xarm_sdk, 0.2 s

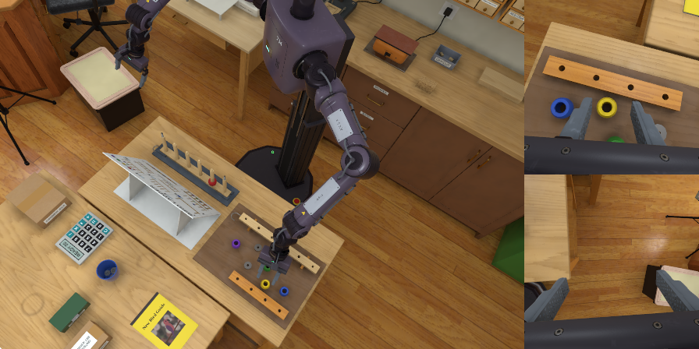R 633 -281 1112, 34 -3 -94, 57 -79 24, 110. L 396 659 956, 38 35 -85, 68 -73 0, 48. Base. Camera 641 887 2326, -25 -40 -88, -92 38 9
right.set_servo_cartesian([633.4, -281.1, 1112.0, 165.9, -14.3, 39.7])
right.set_gripper_position(850)
left.set_servo_cartesian([395.7, 659.1, 955.7, 179.8, -31.3, 43.0])
left.set_gripper_position(372)
base.move(0.0, 0.0, 0.0)

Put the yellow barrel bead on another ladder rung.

right.set_servo_cartesian([633.2, -281.5, 1112.0, 166.0, -14.3, 39.6])
left.set_servo_cartesian([396.3, 670.0, 943.2, 180.0, -31.6, 43.2])
base.move(-0.1, 0.0, 0.0)
